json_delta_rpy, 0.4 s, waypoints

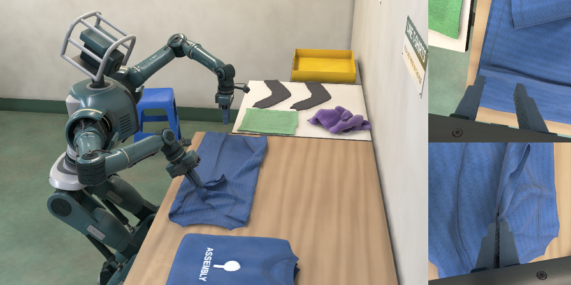R 433 -282 863, 54 -4 -84, 84 -9 54, 3. L 494 200 895, 0 -1 -100, -9 -100 1, 40. Base. Camera 662 -1841 1836, -10 88 -46, 100 10 -2

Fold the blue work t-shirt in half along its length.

{"right": {"position": {"x": -3.3, "y": 0.8, "z": -9.1}, "rotation": {"roll": 0.0, "pitch": 0.1, "yaw": 0.0}, "grip": 0.01}, "base": {"forward": 0.1, "left": 0.0, "turn_left": 0.0}}
